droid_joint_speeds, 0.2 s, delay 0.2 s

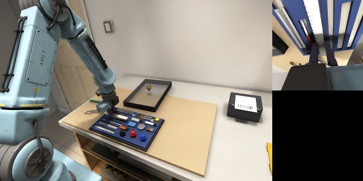R joints -17 33 -9 126 7 25 79, 458 68 53, 0 0 -100, -100 -3 0, 18. Torso joints 502. Base. Camera 16 -402 499, 72 50 -48, 51 -85 -12

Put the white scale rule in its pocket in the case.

[0.01, 0.02, 0.01, 0.00, 0.02, -0.03, 0.00, 1.00, 0.000, 0.000, 0.000, 0.00]
